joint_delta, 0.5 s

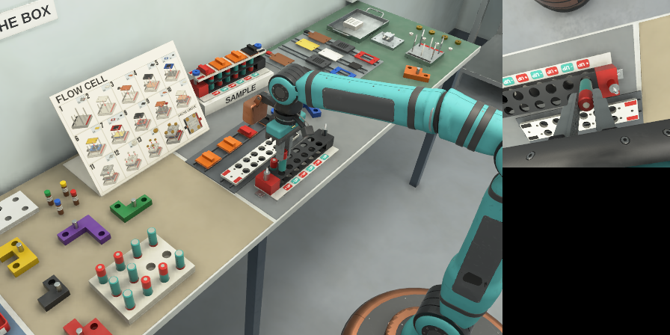R joints -24 -4 106 0 78 7, 564 223 119, 0 0 -100, -30 95 0, 20. Camera -273 859 1030, 62 -40 -68, -51 -86 3

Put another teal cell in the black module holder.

R500501509499489500492
